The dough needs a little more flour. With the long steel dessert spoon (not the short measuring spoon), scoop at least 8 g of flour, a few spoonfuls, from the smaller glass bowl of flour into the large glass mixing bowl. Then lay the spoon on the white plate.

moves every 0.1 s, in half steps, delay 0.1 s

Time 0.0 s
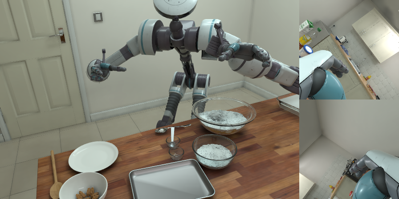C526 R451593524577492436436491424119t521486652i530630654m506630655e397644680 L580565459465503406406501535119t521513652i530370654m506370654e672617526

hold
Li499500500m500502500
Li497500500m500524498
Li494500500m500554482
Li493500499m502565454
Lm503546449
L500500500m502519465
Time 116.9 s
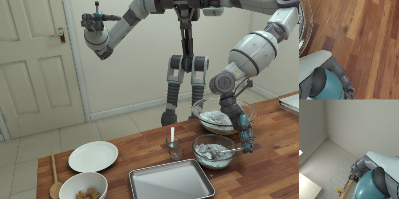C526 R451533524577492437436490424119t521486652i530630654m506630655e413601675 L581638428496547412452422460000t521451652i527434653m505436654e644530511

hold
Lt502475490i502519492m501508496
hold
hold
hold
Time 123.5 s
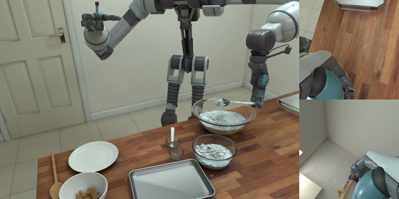C526 R451533524577492437436490424119t521486652i530630654m506630655e413602675 L605617473476574437472433432000t520451652i527436653m505435654e692521547

L493488504525492470500
L493488504525492470500t502474489i502517492
L491488502525492470500
L489490501526492468500i500514493
L488492499526492468500i496508496m501510494e419486435
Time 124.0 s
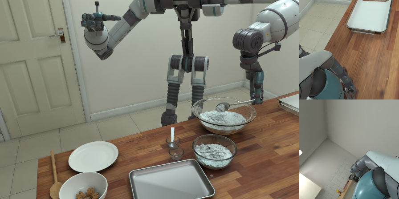C526 R451533524577492437436490424119t521486652i530630654m506630655e413602675 L605614475502589454462458417000t520451652i533437653m505434655e677518532

L486494498526492468500t506478491i496511495m501508496e418488439
L487492496523492469500i498513494e418492445
L486494498523494469500t507479491e410490445
L485494496523494469500t508478490i500515493e408494449
L485498496523494471500e416504457
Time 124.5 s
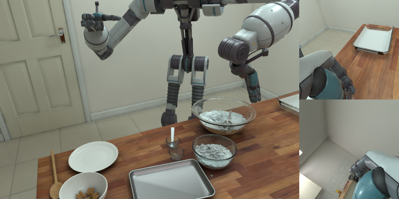C526 R451533524577492437436490424119t521486652i530630654m506630655e413601675 L603612476529593476460488409000t518444650i530438653m505436654e657515517

L489498495516494482500i498514494e445506474
Lt506483493i497510496m501507497
Lt504490496i498505498m501504498
L503500503t503497498i499501499m500502499
Lt502504501i500497501m500500501
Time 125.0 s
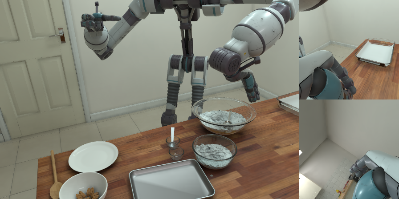C526 R451533524577492437436490424119t521486652i530630654m506630655e413601675 L602612475542590487463504407000t518445651i531438653m505436654e645515511

L498502499t502505501i500496502
hold
L500500500i500499500
Lt502491497i499507497m500503498
Lt503480492i499514494m501507496
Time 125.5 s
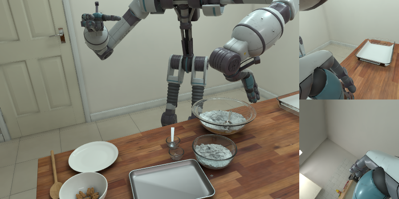C526 R451533524577492437436490424119t521486652i530630654m506630655e413601675 L602612475542590487463504407000t520450652i531434655m505436655e645515511

Lt504476490i499516493m501508496
Lt503485494i499510496m501505498
Lt501493497i497504498m500502499
Lt500501500i497499500m500499500
Lt500505501i499497501m500498500
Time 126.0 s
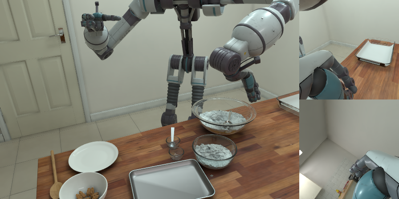C526 R451533524577492437436490424119t521486652i530630654m506630655e413601675 L602612476542590487463504407000t520445650i533437654m506438654e645515512

Lt500505501m500498501
hold
Lt500499500i500501500m500501500
Lt502487496i499509497m500505498
Lt504476491i498516493m501508496
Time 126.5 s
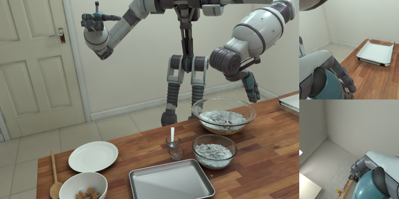C526 R451533524577492437436490424119t521486652i530630654m506630655e413601675 L602612476542590487463504407000t520450651i532434655m505436655e645515512

Lt504477490m501508495
Lt502486494i498509495m501505497
Lt501494497i498504498m500502499
Lt500502500i499500500m500499500
Lt500506501i499497501m500498501
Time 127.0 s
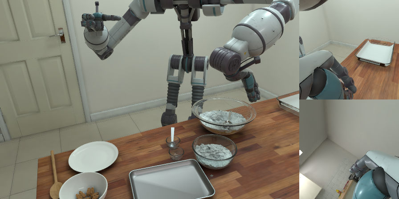C526 R451533524577492437436490424119t521486652i530630654m506630655e413601675 L602612476542590487463504407000t520445650i532436654m505437654e645515512

Li500498501
hold
Lt501493498i499505498m500503499
Lt503481494i498513495m501507497
Lt504475490i498517492m501509495
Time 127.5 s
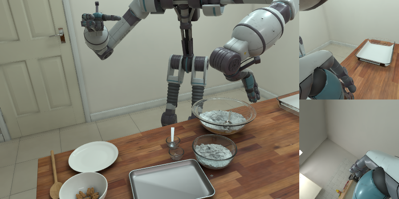C526 R451533524577492437436490424119t521486652i530630654m506630655e413601675 L602612476542590487463504407000t520449650i532434654m505436654e645515512

Lt503482493i499513495m501506497
Lt502491496i499507497m500503498
Lt500498499i498502499m500501499
Lt500505501i498497501m500499501
Lt500505501i499497501m500498501
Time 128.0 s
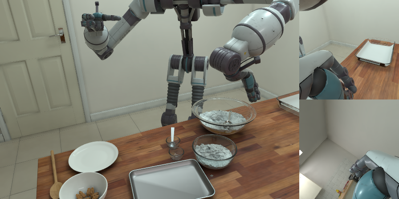C526 R451533524577492437436490424119t521486652i530630654m506630655e413601675 L602612476542590487463504407000t520446650i533436654m505437654e645515512

hold
Lt500501500i500501500m500500499
Lt502487495i499509496m500505497
Lt503477491i499516493m501508496
Lt503477491i499515493m501508497
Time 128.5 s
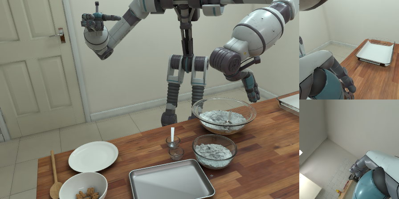C526 R451533524577492437436490424119t521486652i530630654m506630655e413601675 L602612476542590487463504407000t520448650i531435654m505437653e645515512

Lt502486495i498509496m501504498
Lt501495498i497503499m500502499
Lt500503500i497499500m499500500
Lt500507502i499497501m499499501
hold
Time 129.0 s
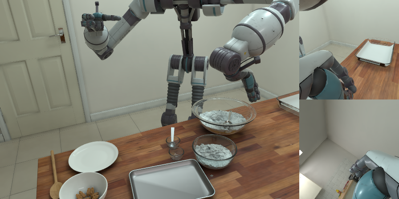C526 R451533524577492437436490424119t521486652i530630654m506630655e413601675 L602612476542590487463504407000t520445650i532435654m505437654e645515512

Lt500504501
Lt500499500i500502500m501500500
Lt502486495i499509496m501504497
Lt503476491i498516493m501508496
Lt503477490i498515493m501508496
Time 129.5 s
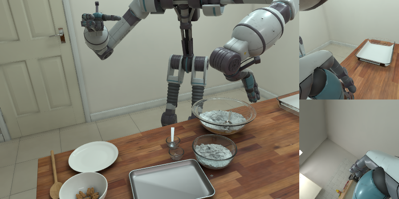C526 R451533524577492437436490424119t521486652i530630654m506630655e413601675 L602612476542590487463504407000t520448651i532436654m506437654e645515512

Lt502486494i499509496m500505498
Lt501494497i499504498m500502499
Lt500502500i499500500m500499500
Lt500506501i499497501m500498500
hold
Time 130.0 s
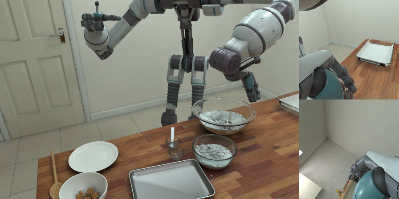C526 R451533524577492437436490424119t521486652i530630654m506630655e413601675 L602612476542590487463504407000t520446650i532436654m505437654e645515512

Lt500503501m500499501
Lt501496500i499503499m500502500
Lt502484495i499511496m501506498
Lt501506502i499500501m500499501
Lt500505502m500498501
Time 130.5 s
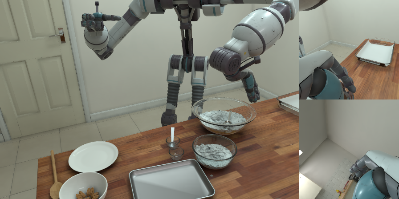C526 R451533524577492437436490424119t521486652i530630654m506630655e413601675 L602612476542590487463504407000t520447651i531436654m505437654e645515512

Lt500503502
hold
Lt501498501i500501500
Lt501496499i500505499m500502499
Lt502485494i499512495m501506497
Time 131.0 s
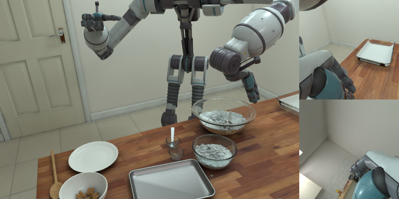C526 R451533524577492437436490424119t521486652i530630654m506630655e413601675 L602612476542590487463504407000t520451653i531434655m505435655e645515512

Lt504475489i498518491m501508495
Lt503480491i499514493m501506496
Lt502488495i500509496m500503499
Lt501497498i500504498m500500501
Lt500503500i499499500m500498501
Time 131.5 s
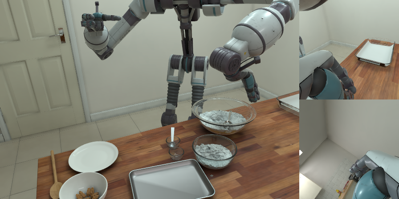C526 R451533524577492437436490424119t521486652i530630654m506630655e413601675 L602612476542590487463504407000t520447651i532437654m506438653e645515512

hold
hold
hold
hold
Li500501500
